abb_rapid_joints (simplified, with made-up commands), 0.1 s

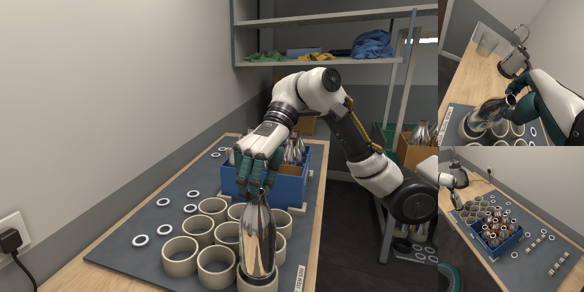R joints 49 0 98 39 -104 -28, 589 -102 1145, 15 20 -97, 59 77 25, 27, tips 16 24 125, 24 65 125, 6 66 125, -10 40 59, -21 40 53. Torso joints 405. Base. Camera 607 330 1409, 11 -93 -36, -99 -9 -5
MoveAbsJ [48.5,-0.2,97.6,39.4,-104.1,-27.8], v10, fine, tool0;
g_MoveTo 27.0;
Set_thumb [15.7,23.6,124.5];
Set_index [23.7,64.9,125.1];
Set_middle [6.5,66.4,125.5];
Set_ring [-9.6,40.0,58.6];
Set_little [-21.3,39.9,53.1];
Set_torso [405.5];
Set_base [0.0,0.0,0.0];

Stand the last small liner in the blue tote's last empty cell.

MoveAbsJ [50.9,4.1,99.4,44.6,-106.8,-24.5], v300, fine, tool0;
g_MoveTo 11.9;
Set_thumb [16.7,43.1,119.5];
Set_index [22.7,56.4,123.1];
Set_middle [6.3,56.4,122.5];
Set_ring [-9.7,40.6,57.5];
Set_little [-21.2,40.8,51.8];
